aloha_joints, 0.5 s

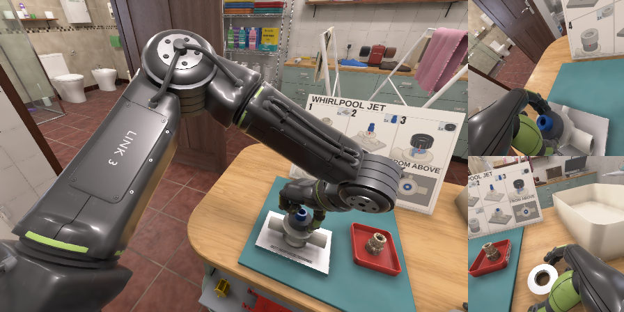R joints 68 90 -95 131 -160 21 -59, 420 -249 24, 25 70 -67, 94 -33 1, 82, tips 15 -2 125, 24 95 126, 6 96 125, -10 40 66, -21 39 59. L joints 123 10 -118 106 94 -92 142, 445 76 104, 0 0 -100, -56 -83 0, 48, tips 15 -15 124, 24 -77 126, 6 -79 125, -10 -40 66, -21 -39 59. Torso joints 350. Base. Camera 97 44 488, 71 43 -56, 52 -85 0
[2.140, 0.183, -2.058, 1.845, 1.634, -1.612, 2.475, 0.50, 0.015, -0.015, 0.124, 0.024, -0.077, 0.126, 0.006, -0.079, 0.125, -0.010, -0.040, 0.066, -0.021, -0.039, 0.059, 1.187, 1.566, -1.655, 2.283, -2.796, 0.365, -1.024, 0.86, 0.015, -0.002, 0.125, 0.024, 0.095, 0.126, 0.006, 0.096, 0.125, -0.010, 0.040, 0.066, -0.021, 0.039, 0.059, 0.350, 0.000, 0.000, 0.000]

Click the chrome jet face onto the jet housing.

[2.140, 0.188, -2.058, 1.853, 1.621, -1.601, 2.453, 0.29, 0.019, -0.055, 0.112, 0.021, -0.055, 0.120, 0.006, -0.057, 0.119, -0.010, -0.040, 0.061, -0.020, -0.039, 0.056, 1.187, 1.566, -1.654, 2.283, -2.793, 0.367, -1.027, 0.79, 0.015, 0.002, 0.125, 0.024, 0.091, 0.126, 0.006, 0.091, 0.125, -0.010, 0.040, 0.066, -0.021, 0.039, 0.059, 0.350, 0.000, 0.000, 0.000]
